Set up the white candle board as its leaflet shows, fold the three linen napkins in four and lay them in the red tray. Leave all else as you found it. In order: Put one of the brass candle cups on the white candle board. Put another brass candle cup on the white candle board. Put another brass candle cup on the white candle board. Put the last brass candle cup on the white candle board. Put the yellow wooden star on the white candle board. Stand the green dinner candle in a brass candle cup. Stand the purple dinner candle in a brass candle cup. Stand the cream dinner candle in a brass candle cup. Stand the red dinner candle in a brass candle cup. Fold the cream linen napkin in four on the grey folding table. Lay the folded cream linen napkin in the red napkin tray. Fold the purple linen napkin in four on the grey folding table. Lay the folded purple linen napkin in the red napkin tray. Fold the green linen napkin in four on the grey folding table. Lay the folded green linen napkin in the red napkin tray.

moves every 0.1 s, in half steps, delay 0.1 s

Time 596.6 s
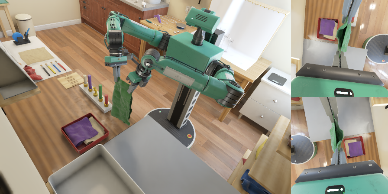C542 R479649437512591459430479432003e463612551 L498648419467594505571521568002e605614396

B544467499
B538471499
B530476499
B522483500
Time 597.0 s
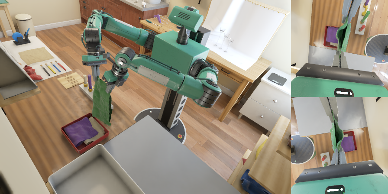C542 R453649434512591459429479432003e439612549 L473648417468594505571520567002e581614393

B513490500
hold
hold
hold
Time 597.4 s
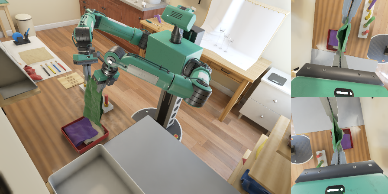C542 R446649433512591459429479432003e431612548 L465648416468594505571521567002e573614392

hold
L498502500
hold
hold
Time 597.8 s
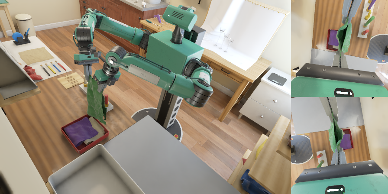C542 R446649433512591459429479432003e431612548 L465648416467594505571521567002e573614392

hold
hold
hold
hold
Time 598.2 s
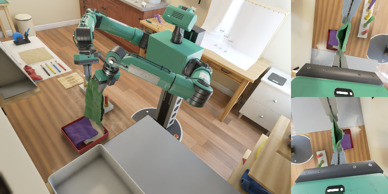C542 R446649433512591459429479432003e431612548 L466648416467594505571521567002e573614392

hold
hold
hold
hold
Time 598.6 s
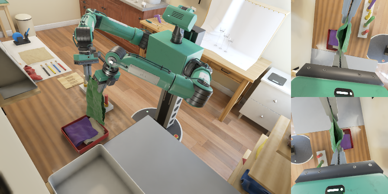C542 R446649433512591459429479432003e431612548 L465648416467594505571521567002e573614392

hold
hold
hold
hold
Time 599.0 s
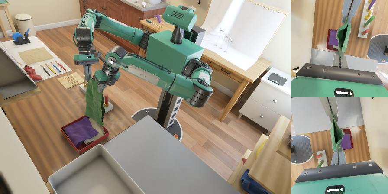C542 R446649433512591459429479432003e431612548 L465648416467594505571521567002e573614392

hold
hold
hold
hold
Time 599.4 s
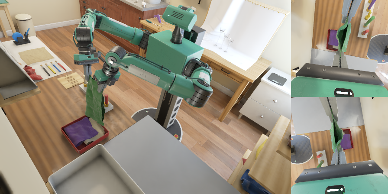C542 R446649433512591459429479432003e431612548 L465648416467594505571521567002e573614392

hold
R502504504502504498500 L500504502502502498500
R500508506504506496500 L496508502504506496500
R499514508505510492500 L494512502504510494500
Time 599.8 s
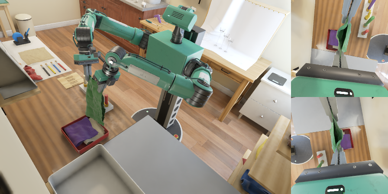C542 R446649433512591460429480433003e431612548 L465648416468595506571520567002e572615392

R499518508507512490500 L492516501507512492500
R499522508509512493500 L492520501509512493500
R498524506507510492500 L492524499507512492500
R498528502504506494500 L494528498504506494500
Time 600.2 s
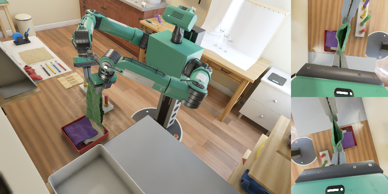C542 R445653435514592463422487438003e430614548 L463652416474596513578513562002e568618393

R494528498 L494528496502502496500
R489524489 L491526489500500498500
R483518483500498502500e502512478 L485520483
R480514478e504508476 L481514481498498502500
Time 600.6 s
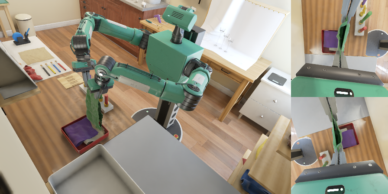C542 R444660434516592465420491440003e429617546 L461658414477596516580509559002e565622393

R478512476498498502500e504510474 L481512481
R480510478498496502500 L481512481498496504500
R478510478498496504500 L480512478498496504500
R478512478496498504500 L480512478498496504500e481506509
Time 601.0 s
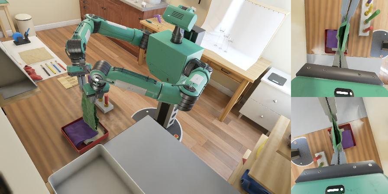C542 R438663429515592465422490438003e430619542 L456662410476596515579511561002e562624394

R480514478496498504500 L482514479498496504500
R479514480498496504500 L481516481496496502500
R480514478498496504500 L481518483496496502500
R479518480 L481518483498496504500
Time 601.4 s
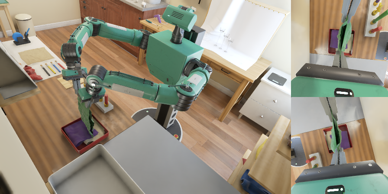C542 R433666424514592463424486437003e430622538 L451666405473596512577513563002e559625396

R481518481498498502500 L483518481
R483518481498496502500e508512475 L485518483498498502500
R483520481498496502500 L485520485496496502500
R481518483498498504500 L485522485498496504500
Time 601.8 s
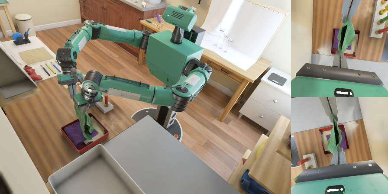C542 R428672418514592462426484435003e432626532 L446671400471595510575516565002e555629397

R481520483498498504500 L485522483498496504500
R483522483498498504500 L485522483
R483524483498498502500 L485524485498498502500
R483522485496498502500 L485524487498498502500e481510513
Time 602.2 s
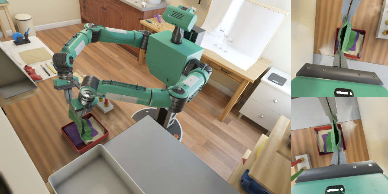C542 R424676415513591461427482434003e432628529 L443675397469595508573518566002e553632398

R485522485 L487524485498496502500
R485524485498498502500 L487522485498496504500
R485524485498496504500 L489526487498498502500
R487526485 L489526487
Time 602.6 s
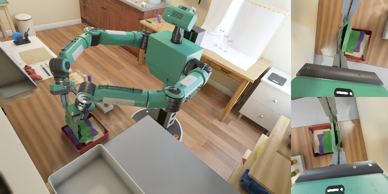C542 R420682411513591460429480433003e433633525 L439681393468594506571520567002e550634399

R489526487 L491526489
R489524491 L493522491
R492520493 L494518494
R496512496 L496514496
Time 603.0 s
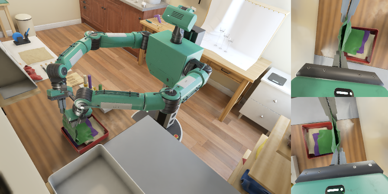C542 R417688408512591459430479432003e435637521 L436687390468594506571520567002e547638401

R498508498 L498508496
hold
hold
hold
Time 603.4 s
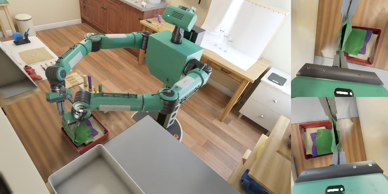C542 R416691407512591459430479432003e435639520 L435690389468594506571520567002e546639402

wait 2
L504496502
R504496502
L504498502
L504498502
hold
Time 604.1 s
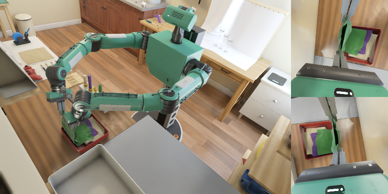C542 R416690407512591459430479432003e435638520 L435690390468594506571520567002e546639402

hold
R506492504 L506492504
R509486509e500492498 L509486509
R513478513502500498500e502486502 L513480511
R517474515 L515474513
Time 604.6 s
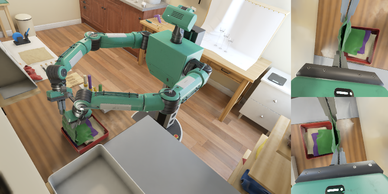C542 R417689408512591460430479432003e435637521 L436688391468594506571520567002e547638401

R517472515 L517472515
R519470517 L517472515502500498500
R519470517500500498500 L517472515
R519470517502500498500 L517470517
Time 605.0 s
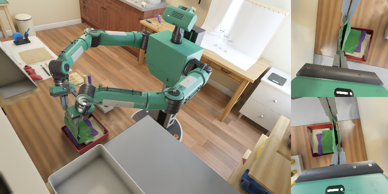C542 R420682411513591460429480432003e434633525 L439682393468595506571519568002e550636399

R519470517502502498500 L517470517e506480498
R519470517 L519472515
R521472520502502498500 L519470515502500498500
R521472520e499482508 L519472517502502496500
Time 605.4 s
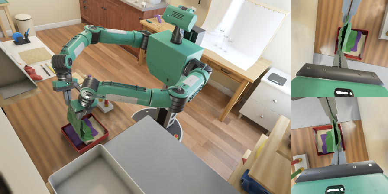C542 R424676415513591461428482433003e432630528 L443676397469595506571519568002e554631398

R521472518502502498500e501478508 L517472515502504498500
R521472518502504496500 L519472515502504498500
R521474518 L521472516502502498500
R521472518502502498500 L519472517502502498500
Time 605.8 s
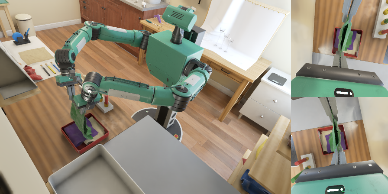C542 R428671418514591462426484434003e432625532 L447670400471595508573517566002e556628397

R521474520502502498500 L519472517502504498500
R523474520502502498500 L519474517502504498500
R523474520502504496500 L521474518502502496500
R522476522502504496500 L521474518502504496500
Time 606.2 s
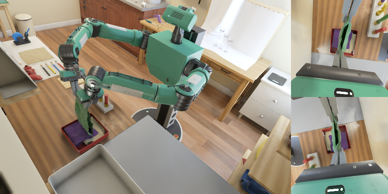C542 R433665422515592463425486435003e431622535 L450665403472596510575515565002e558626396

R524480522502504498500 L521476520502504498500
R524480522502504498500 L523478520502504498500
R526478522502504498500e501484512 L525478520502506498500e508488499
R526480522502504498500 L525480520504506498500
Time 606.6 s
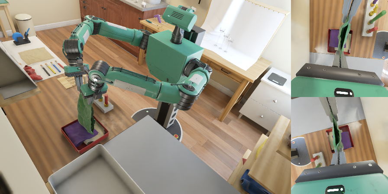C542 R437661427515592464423489438003e431620539 L455660407474596513577512563002e561623395

R526486524502504498500 L524484522502504496500
R526492524502504496500 L524490522502502496500
R524496524 L522494524502502498500
R521500520502502498500 L521498520502502498500
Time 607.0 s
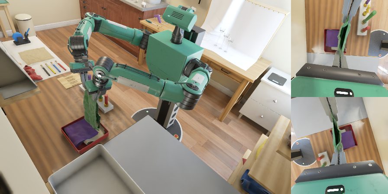C542 R443658431516592465421491440003e430617544 L460657412477596515579510561002e564621394

R515500515 L515498513
R511498509 L511500509500502500500
R506498504 L506500506500502500500
hold
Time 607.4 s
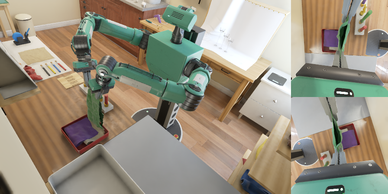C542 R446659434516592465420492440003e430616546 L463658414477596516580509560002e566621393

R502498502
hold
hold
hold
R502504502 L502504500
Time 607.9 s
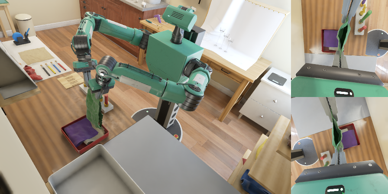C542 R446659434516592465420492440003e430616546 L463658415478596516580509559002e566622393

R500512500 L502510500
R498518498e498508494 L500516498
R496522496e501504492 L498520496
R493520489e501510486 L495520490500498502500
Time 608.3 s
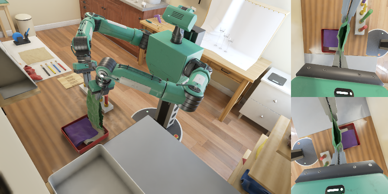C542 R445661434516592465420492440003e429617546 L462660414478596516580509559002e566623392

R489516483498498502500 L489518483
R487516481 L487516481498498502500
R485516481498498502500 L487518483e488506505
R485516481498498504500 L489518485498498502500
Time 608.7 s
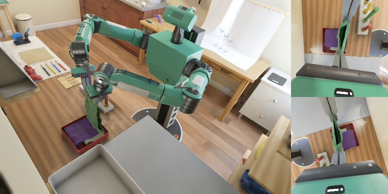C542 R443666430516592465421491440003e429619543 L460665411476596515579510560002e565625392

R487516481498496504500 L489516483498496502500
R487516481 L489516481498496504500
R487516481498498502500 L489518483498496504500
R487518483498498504500 L491520483
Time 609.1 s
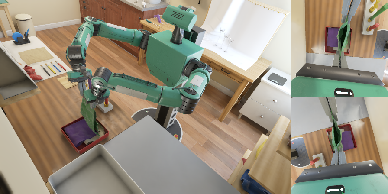C542 R439670426515592464422489438003e430622539 L457669407474596513577512562002e564627392

R487518483498496504500 L491520483498498502500
R489518483 L489520485498496504500
R489520483498498502500 L489520485
R487520485496498504500e503512480 L491520485498498502500
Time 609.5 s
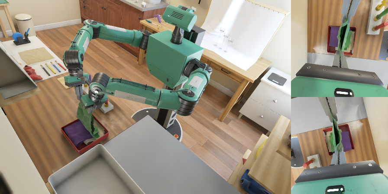C542 R436674422514592463424487436003e430626536 L454674403472595511576515564002e563630392

R487520485e505508480 L491520487496498502500
R489518485498498502500e506514478 L491520487496496502500
R489520485498496502500 L489520485498496502500
R487520485 L489520487
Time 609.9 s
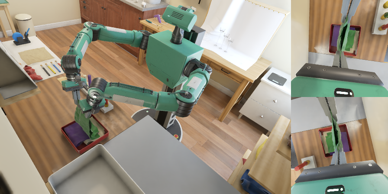C542 R433679418514591462425484435003e431628533 L451679400471595509574517565002e561632393

R485520485498498502500 L489520489498498502500
R487520487498498504500 L489520487498498504500
R487520487 L489520487498498502500
R487520485498498502500 L489520487498498502500e481510509
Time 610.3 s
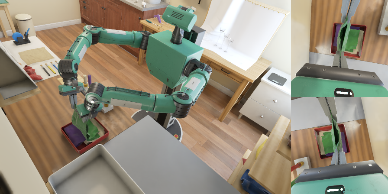C542 R429684414513591461427482434003e432632529 L448684396469595507573519566002e559635393

R485520485 L487520487498496502500
R485520487498498502500 L489520489
R487518487498498502500 L489520487498498502500
R487518487498498502500 L487518487
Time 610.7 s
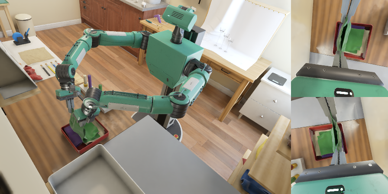C542 R426689411513591460428481433003e433635526 L445689393468595506571520567002e556637395

R487520487 L487518489
R487518489 L489516491
R488514493 L490514493
R492510497 L494510496
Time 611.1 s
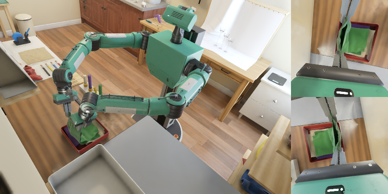C542 R422694408513591460429480433003e434639522 L442693391468595505571521567002e553640397

R496504498 L498506498
R500500500
hold
R502498502
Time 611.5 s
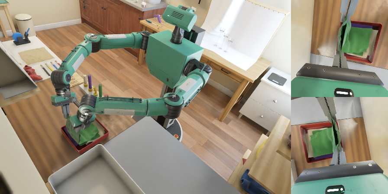C542 R421696407513591459429480433003e435640521 L440695390468595505571521567002e552642397

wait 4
R506500506 L506500504
R511504511 L509502511
R515506513e497496508 L515506515
R517508517e495496512 L519510517
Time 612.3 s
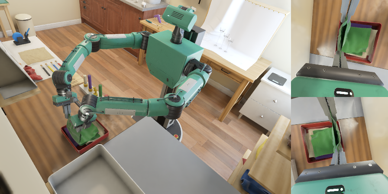C542 R422697408512591460429480433003e434640522 L442696391468594505571521567002e553642397

R519510519e493504514 L519514517500500502500
R521516520 L519516519
R519518517500500502500 L517516517e508502495
R517518517498500502500 L517516517
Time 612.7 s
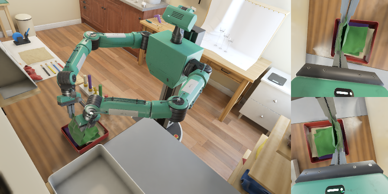C542 R426700412512591459429479433003e432640526 L445699395467594505571522567002e557643394

R517518517 L517516517498500502500
R515520517 L517520515
R515520515498500502500 L515522515498500502500
R515522515498500504500 L513522515498500504500
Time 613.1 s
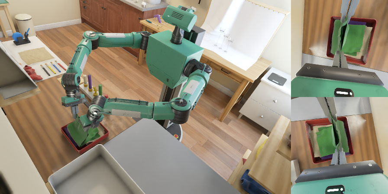C542 R429705415511590458429478433003e430641530 L449704398466594504571523567002e560643392

R513522515 L513522513
R513522513498500502500 L513522513498500502500
R513524513 L513524513498500502500
R511524513498500502500e498510502 L511524513498500502500
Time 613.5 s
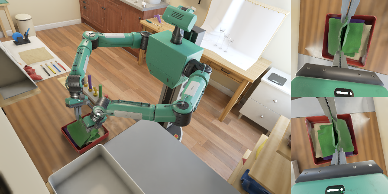C542 R432711418509590457430475433003e428643534 L451710401464593502570526567002e564646390

R509522511e500504500 L509522509498500502500
R507516509498500502500e500506498 L508518507498500502500e500508498
R506512506 L506512504
R504506504 L504504504
